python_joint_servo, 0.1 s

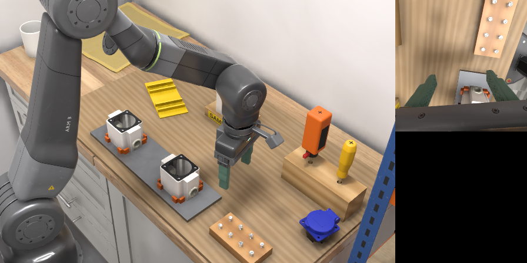R joints 11 28 95 0 57 64, 475 -149 137, 0 0 -100, -97 -25 0, 82. Torso joints 487. Base. Camera -132 -709 991, 49 56 -67, 75 -66 1
arm.servo_j([0.200, 0.494, 1.651, 0.006, 0.994, 1.112])
arm.gripper.move(0.082)
torso.move(0.487)
base.move(0.000, 0.000, 0.000)

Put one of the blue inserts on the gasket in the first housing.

arm.servo_j([0.246, 0.531, 1.594, 0.006, 1.014, 1.327])
